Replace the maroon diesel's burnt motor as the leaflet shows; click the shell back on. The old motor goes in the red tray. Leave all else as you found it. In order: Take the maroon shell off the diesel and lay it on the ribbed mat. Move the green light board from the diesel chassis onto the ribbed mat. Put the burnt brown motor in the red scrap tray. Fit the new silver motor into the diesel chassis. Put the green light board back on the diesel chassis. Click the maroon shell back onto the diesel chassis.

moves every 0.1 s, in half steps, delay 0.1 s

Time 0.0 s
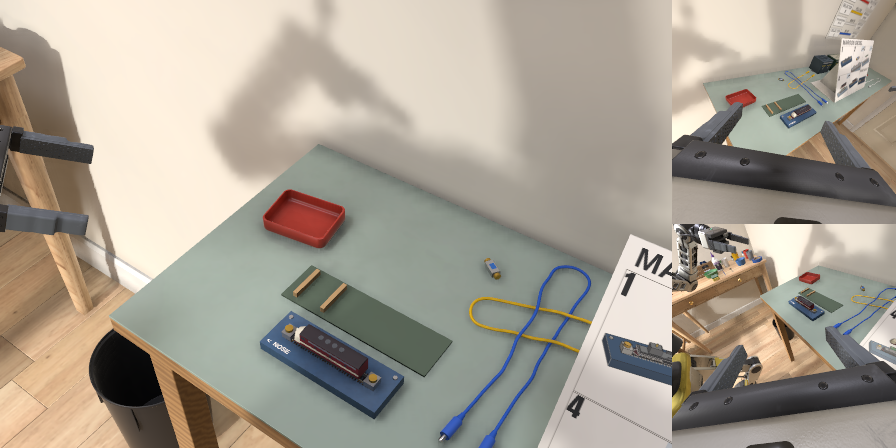C543 R510640310459541582590500544110e501671227 L433630403591537516518497402110e326654386

hold
B504500495
B516500481
B530499463
R504502501 L505502504 B543498448
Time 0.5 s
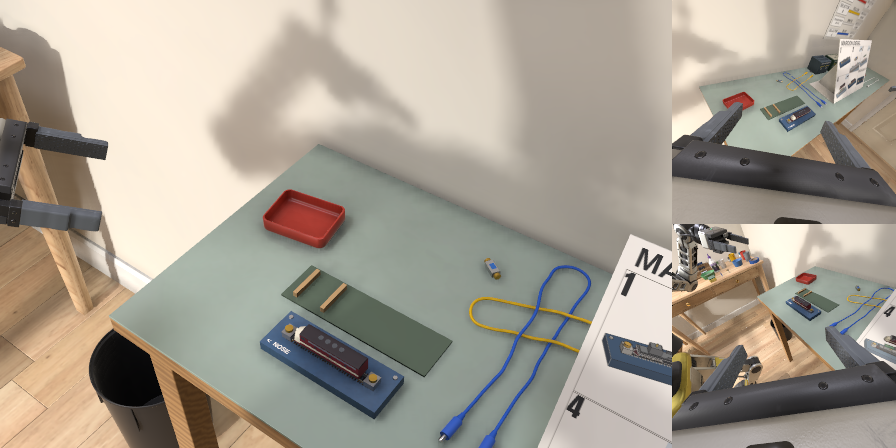C543 R513640309463541583591500541110e502671227 L439629405592537513515497401110e330654390

B551497439
B554497436
L502500499 B551497439
L501500498 B543498448
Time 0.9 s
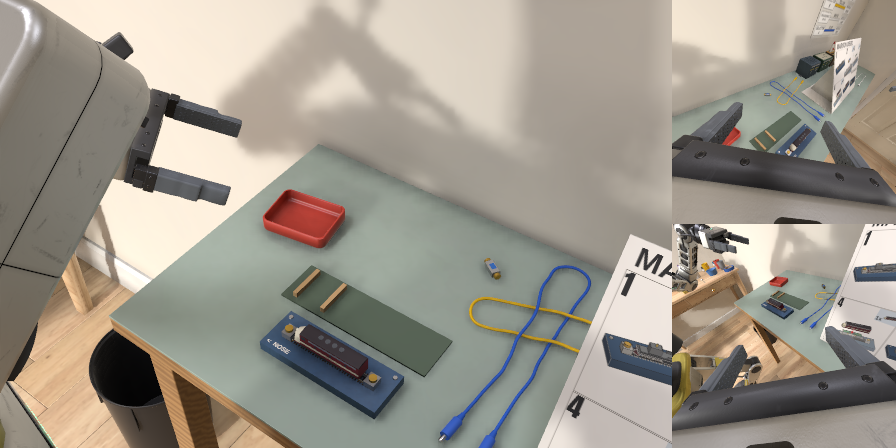C543 R530640306478541588597500524110e503671227 L475630413593537496497497400110e362654417

B531499462
B516499480
L496498499
R498498501 L494498498
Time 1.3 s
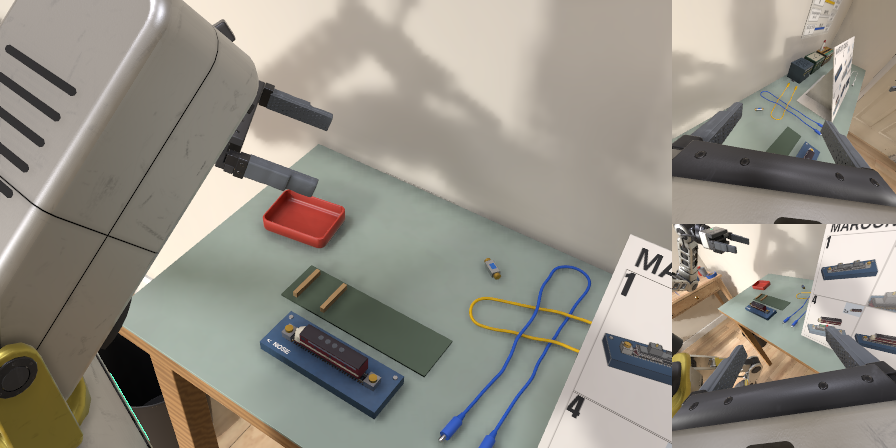C543 R538640302487541590599501515110e504671227 L494630415592537487487497401110e387654432

R499500502
hold
hold
hold
L492514492501508504490
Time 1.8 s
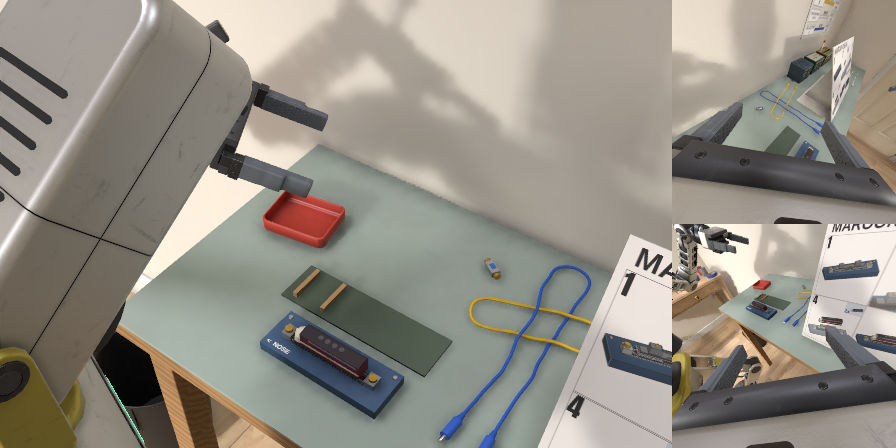C543 R538640302486541590599500515110e504671227 L493630414592537487487497401110e386654431

L484530483504516507473
L478546475507524512500
L473556470508530515482
L470560467508534515500
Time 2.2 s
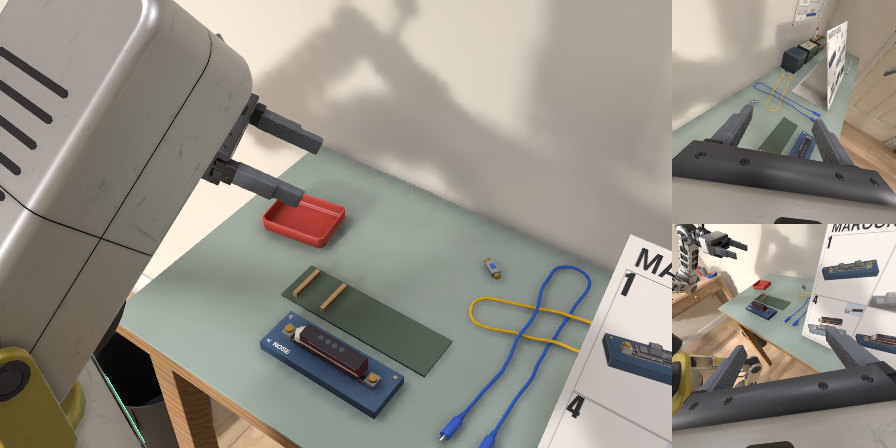C543 R538640302486541590599500515110e504671227 L490635411588542479477499403083e385656430

L468562466508534517483
L469562469508532517500
L471562471508532517488
L475562470508528515500
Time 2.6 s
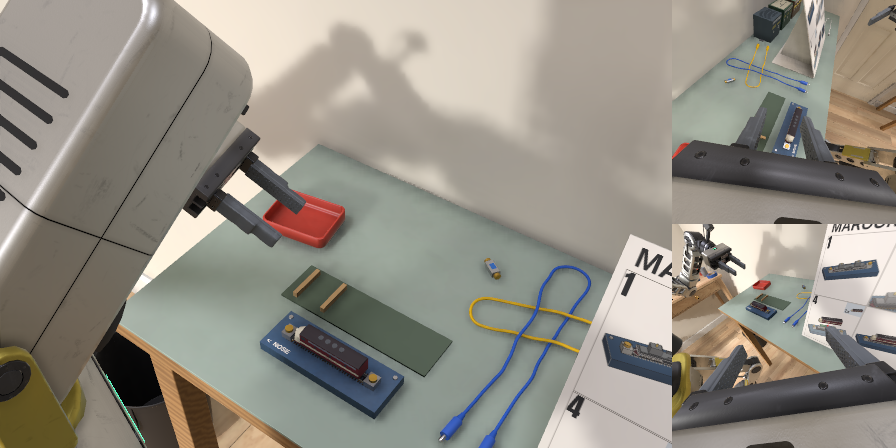C543 R538640302486541590599500515110e504671227 L483649404575554461454500411048e382659427

L483562472507524512500
L495556480
L506546487501504502500
L507526491
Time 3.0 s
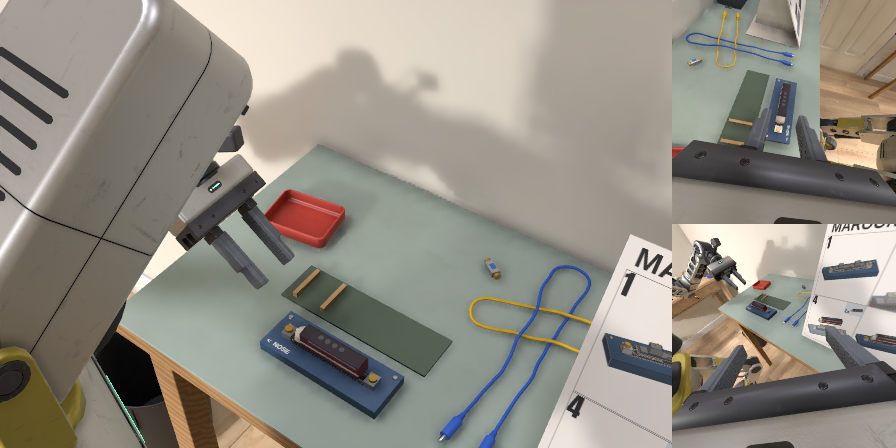C543 R538640302486541590599500515110e504671227 L480662399563561452440500420036e381661425

hold
hold
hold
L518512488
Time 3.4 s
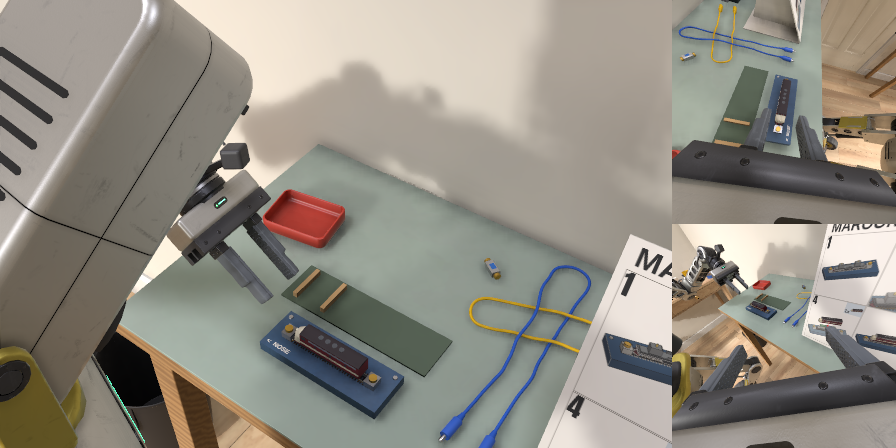C543 R538640302486541590599500515110e504671227 L481665398563561452440500420036e381662424

L536524475
L546528467
L547530463
L547530463
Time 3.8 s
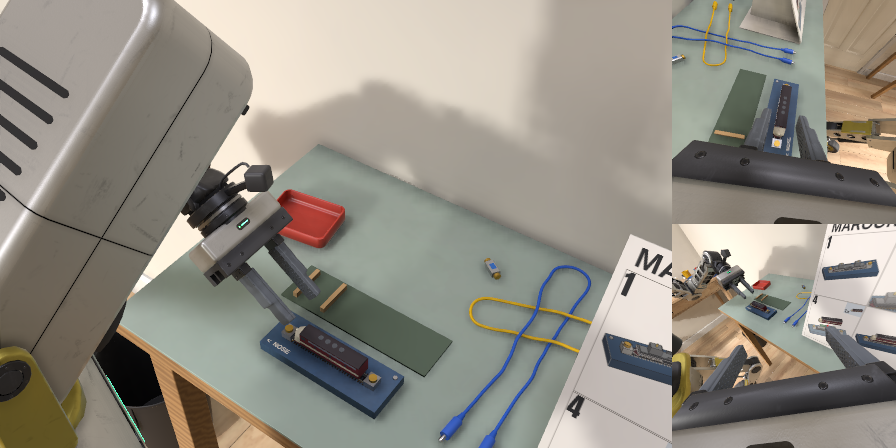C543 R538640302486541590599500515110e504671227 L488670392563562452439500420036e387665425

L544532467
L527536478
L508540492e499522481
L498528499
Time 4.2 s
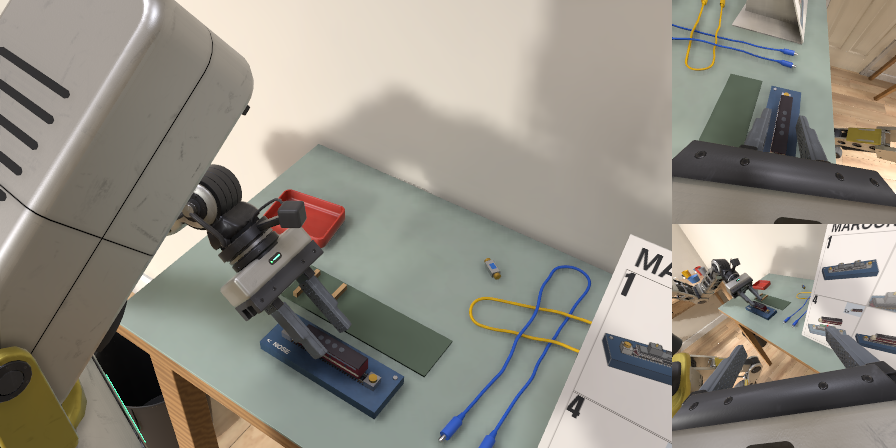C543 R538640302486541590599500515110e504671227 L495677386563562452439500420036e396672423

hold
hold
hold
L500500500500502500475
hold
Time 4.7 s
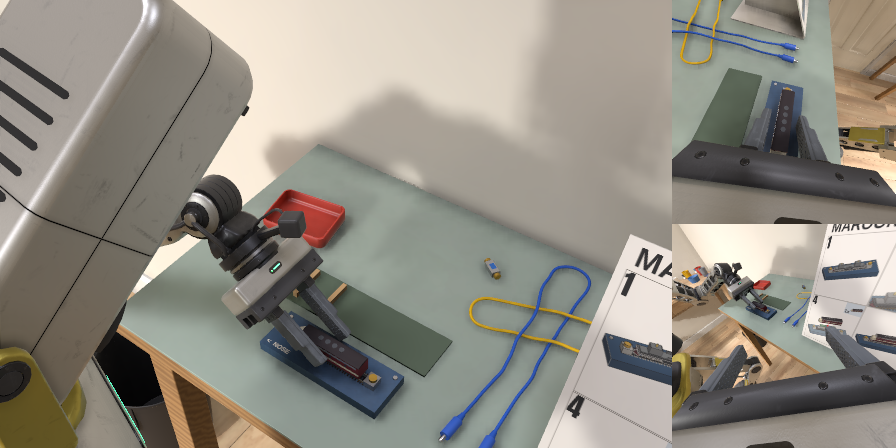C543 R538640302486541590599500515110e505671227 L495680386563561452440500420036e395673421

hold
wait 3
L500496500
L500490500
L500474500
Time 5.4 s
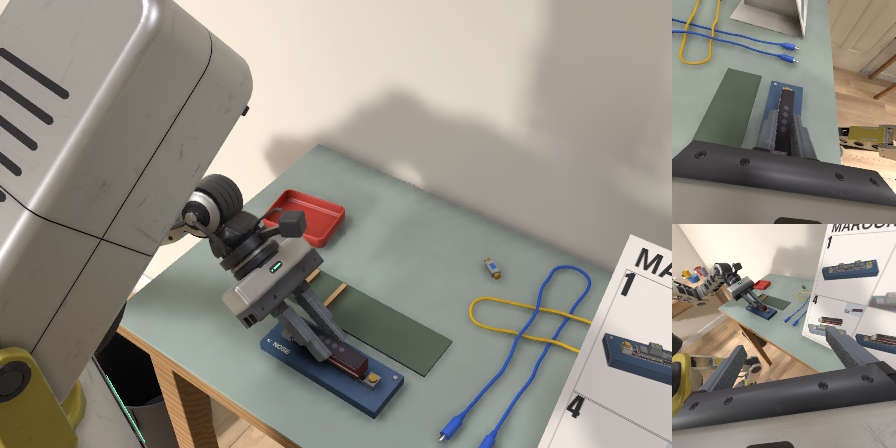C543 R538640302486541590599500515110e505671227 L495680386562562452439500421019e395673422

L501464502
L515468512
L531478523
L550492539
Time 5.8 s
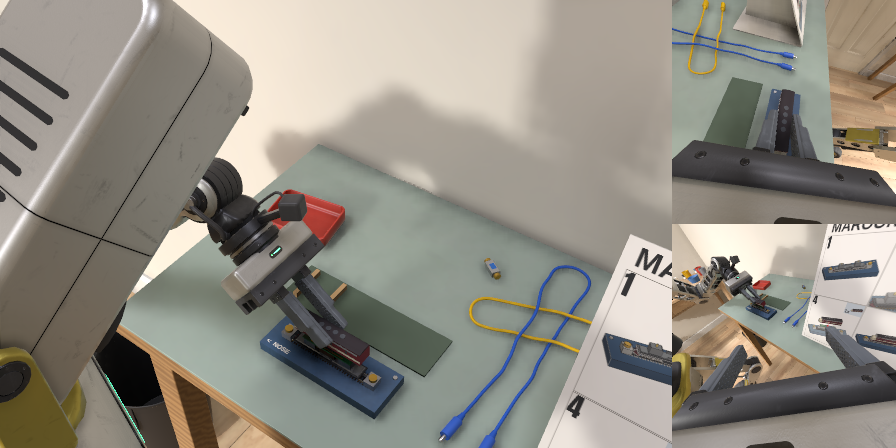C543 R538640302486541590599500515110e505671227 L497673387563561452439500421019e398672424

L563504550
L561524550
L549540540
L527548522
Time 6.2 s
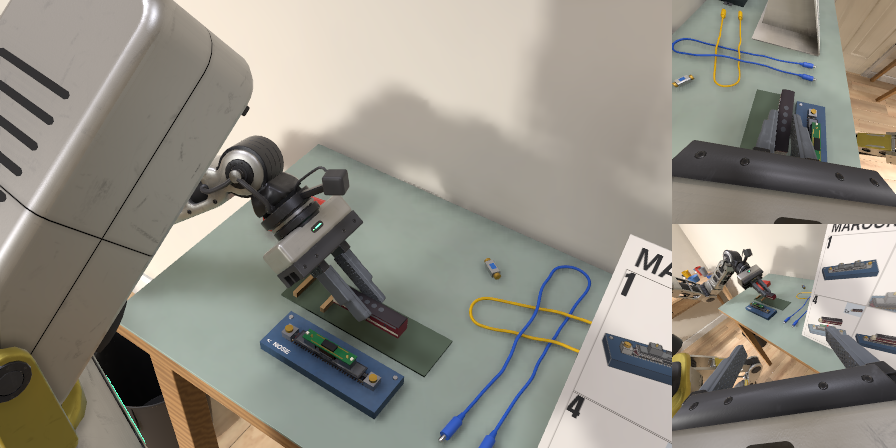C543 R538640302486541590599500515110e505671227 L508674397562561451438500421019e409672425

L511546507
L499536502
L498524499
hold
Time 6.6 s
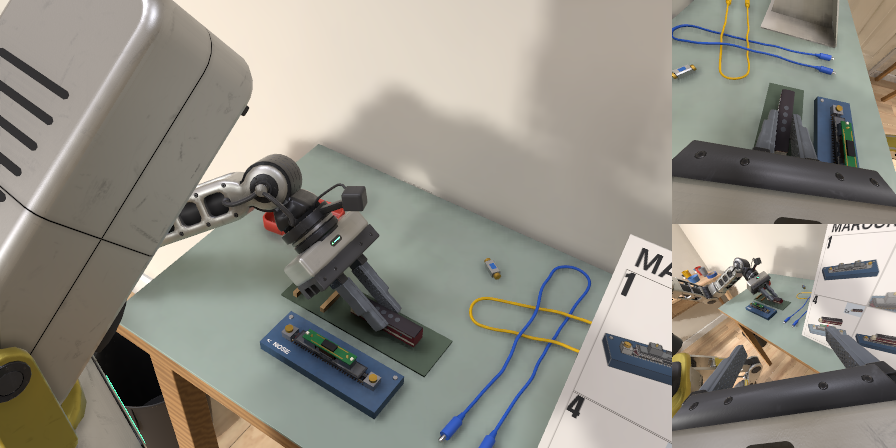C543 R538640302486541590599500515110e505671227 L512684399563561452439500421019e410675423

L500504500
hold
hold
L502502501500500500515
L502502501500500500513
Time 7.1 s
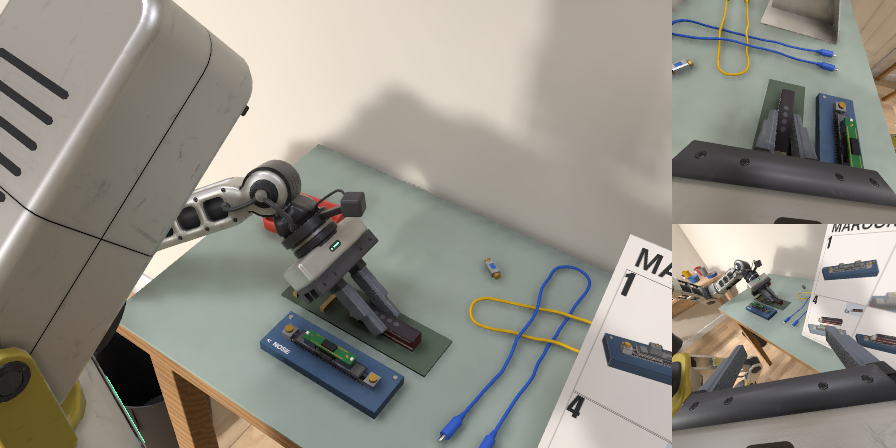C543 R538640302486541590599500515110e505671227 L512685399563561452439500421019e409675423

hold
hold
L500488500
L500472500
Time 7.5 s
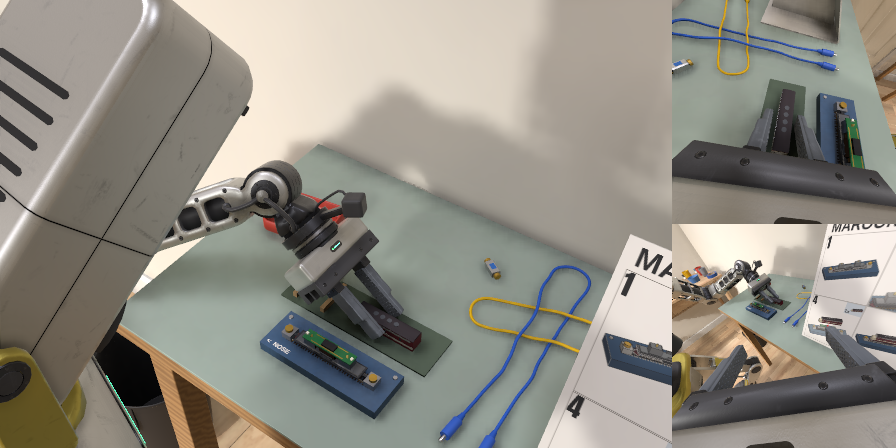C543 R538640302486541590599500515110e505671227 L512685399563561452439500421032e410675423

L493452496
L481438485e501486511
L461444469e482490505
L436474447
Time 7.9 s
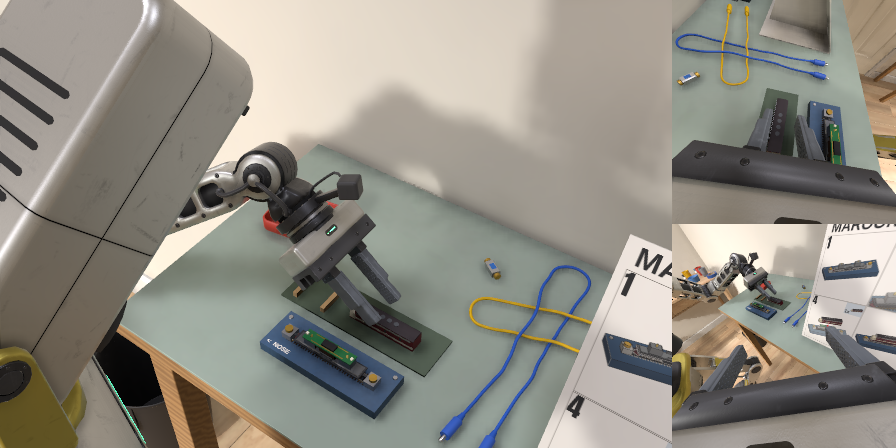C543 R538640302486541590599500515110e505671227 L510676398563561452439500421032e410673425

L431498444
L444504454
L467504470
L485500488
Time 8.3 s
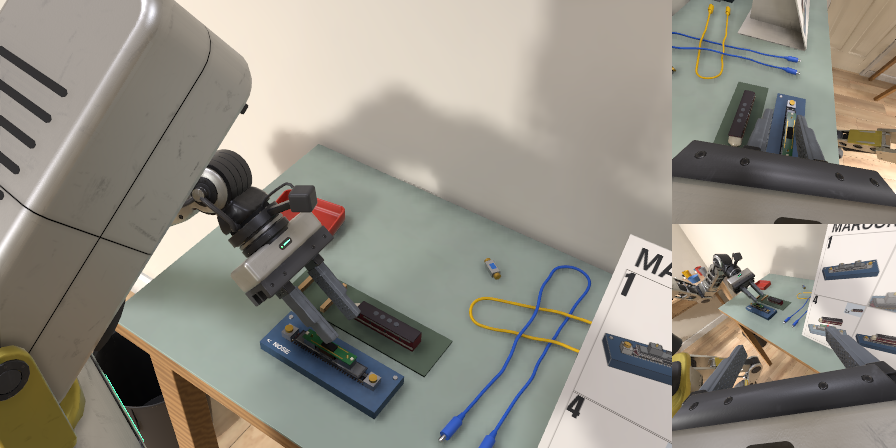C543 R538640302486541590599500515110e504671227 L497673388563561452439500421032e399672424

L497500497
hold
hold
L500514500
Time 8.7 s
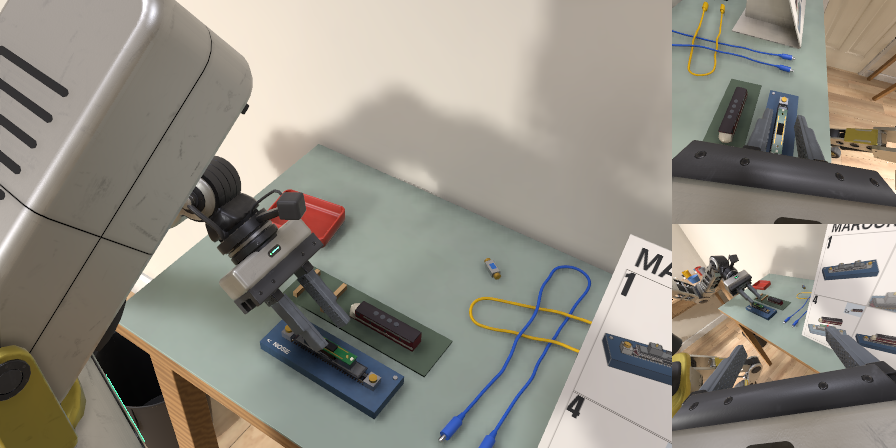C543 R538640302486541590599500515110e504671227 L496673386563561452439500421032e397671424

L500526500
L500528500
L500524500
L499516502
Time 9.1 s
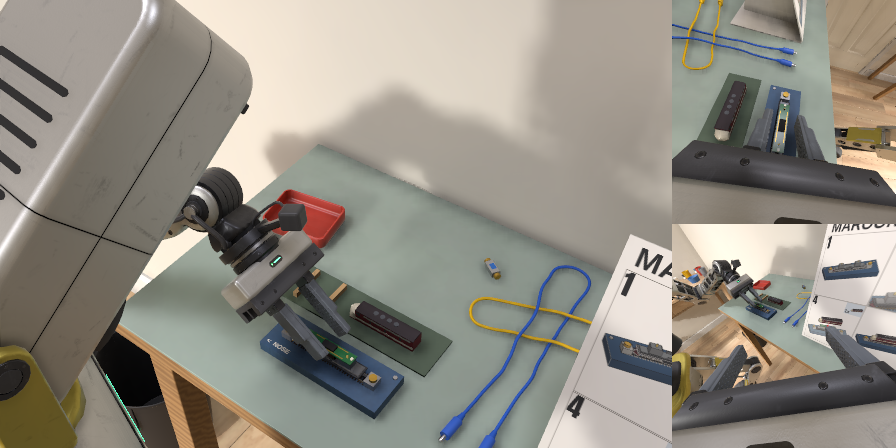C543 R538640302486541590599500515110e504671227 L495678386563561452439500421032e396672422

hold
L500500500
L500500500500500500478
hold
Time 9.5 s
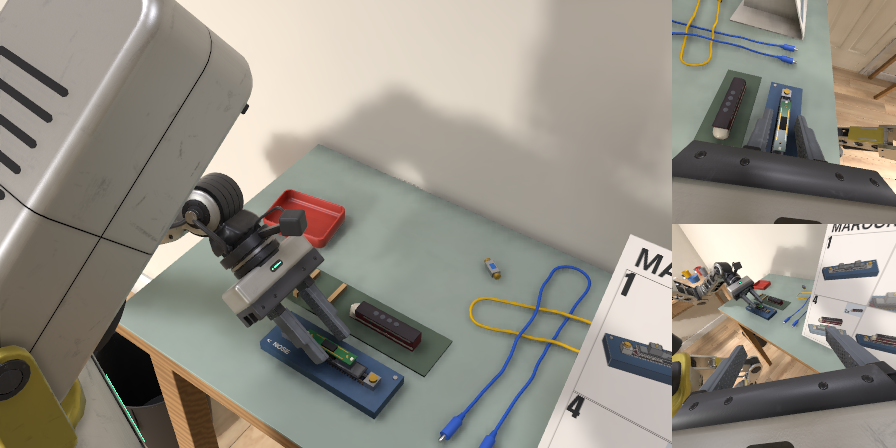C543 R538640302486541590599500515110e504671227 L495679386563561452439500421029e395673422

hold
hold
L500500500500500500495
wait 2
L500490500
L499480504
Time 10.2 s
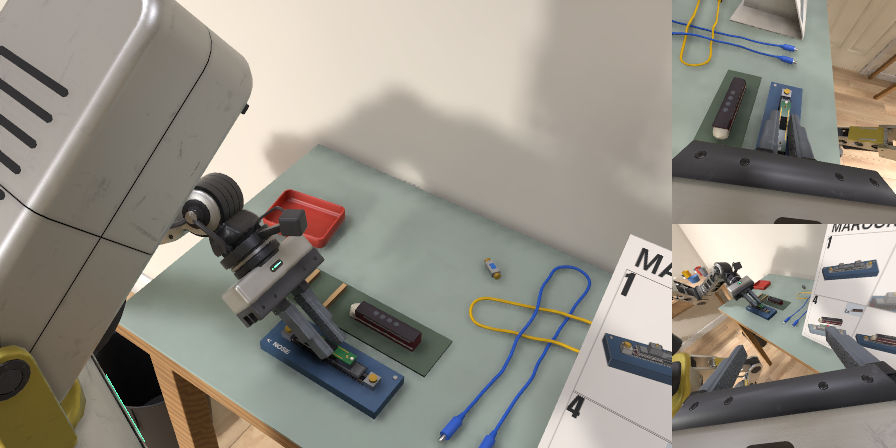C543 R538640302486541590599500515110e504671227 L495679386563561452439500421014e395673422

L497476524
L495478548
L491490576
L489502594e479482509
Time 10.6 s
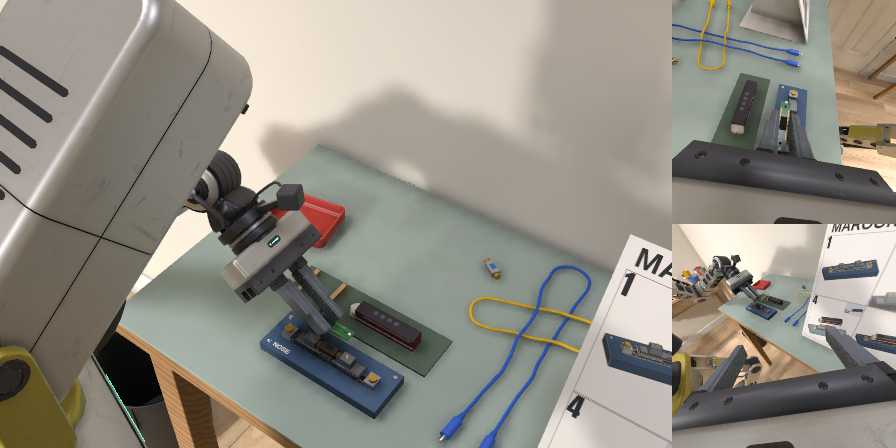C543 R538640302486541590599500515110e504671227 L495674393563561452439500421014e395670424

L487514600e482488503
L487524592
L492538560
L497546524
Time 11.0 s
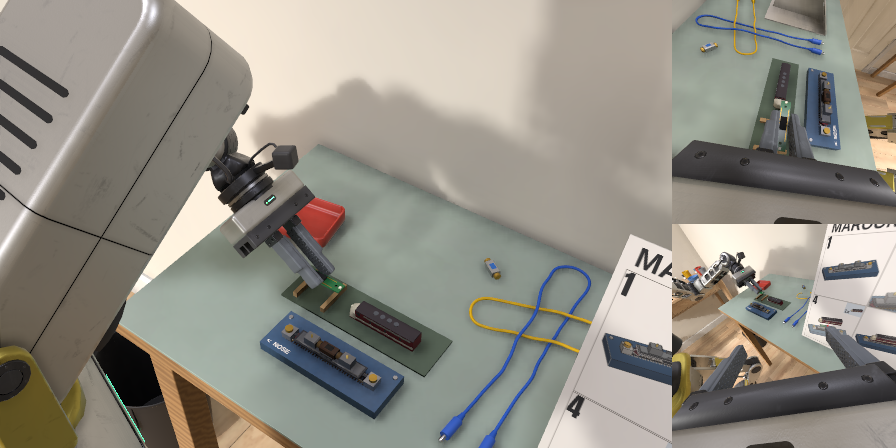C543 R538640302486541590599500515110e504671227 L492678414563561451439500421014e391667426

L501540504
L500528500
hold
L501504498
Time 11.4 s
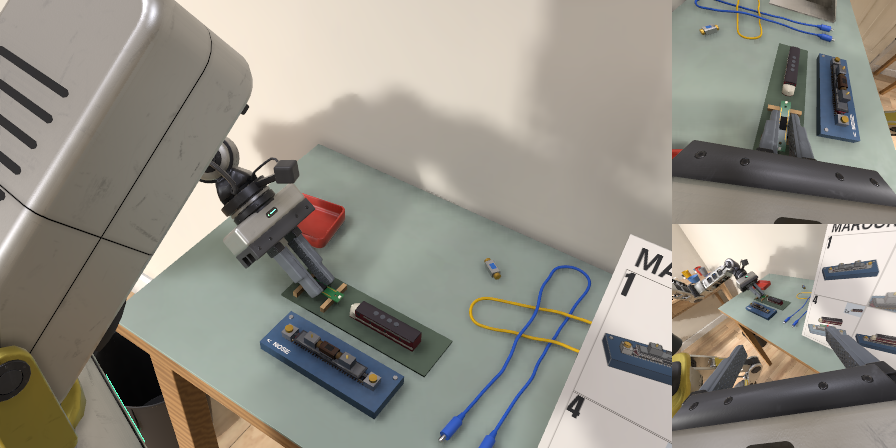C543 R538640302486541590599500515110e504671227 L492685415563561452439500421014e390668424

hold
hold
L500502500500500500515
L500502500500500500513
hold
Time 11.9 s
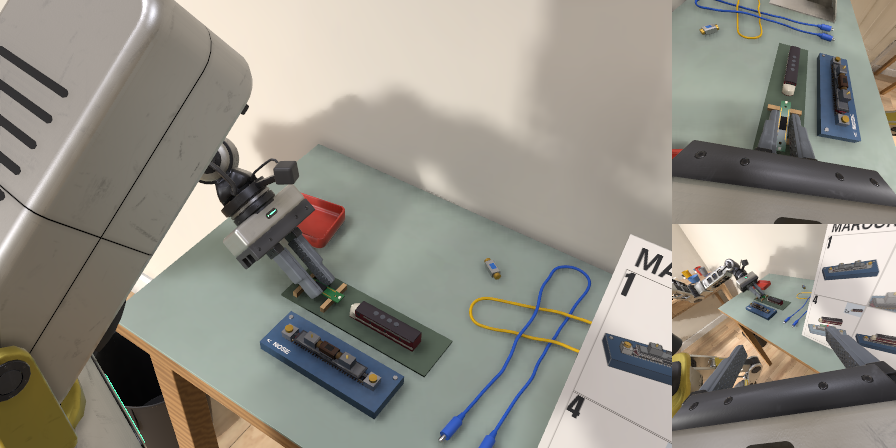C543 R538640302486541590599500515110e504671227 L492686415563561452439500421028e390669424

hold
L501494498
L500486500
L501464498
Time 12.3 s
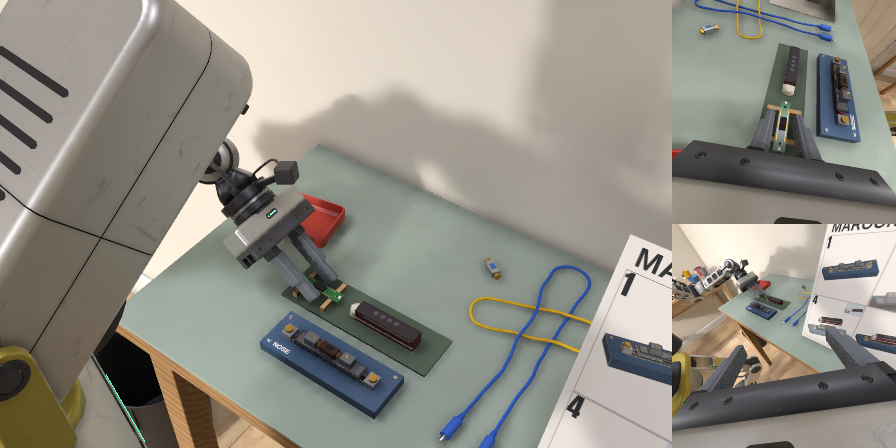C543 R538640302486541590599500515110e504671227 L492685415563561452439500421027e390669424

L502434494
L504432470
L508456432
L511482406500500500504
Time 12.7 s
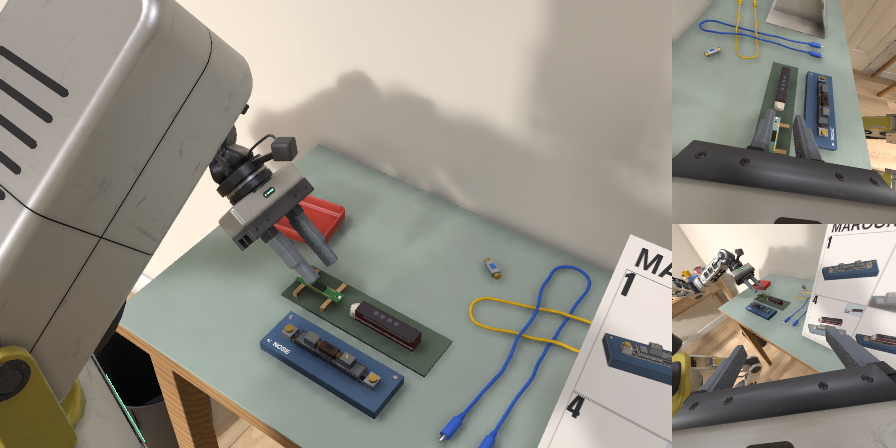C543 R538640302486541590599500515110e504671227 L493673410563561452439500421027e391665427

L512496395e524526490
L511500408498500499497
L509502430
L505502458
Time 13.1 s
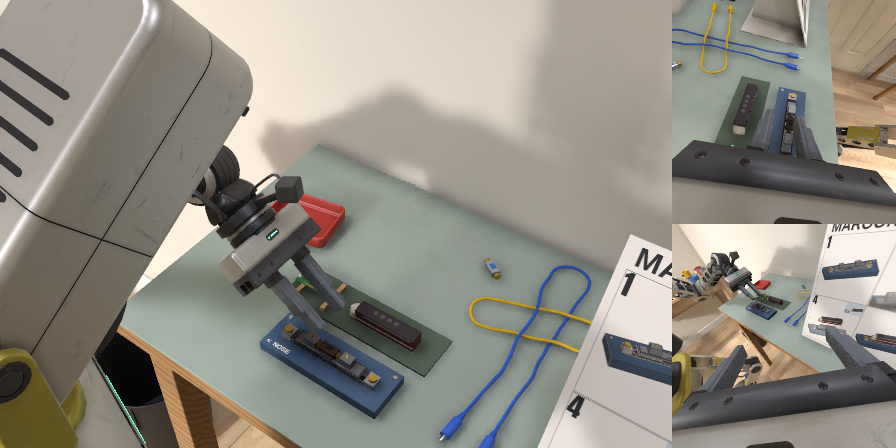C543 R538640302486541590599500515110e505671227 L495672390563561452439500421028e396669425

L503500482
L501500496
hold
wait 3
L500514500
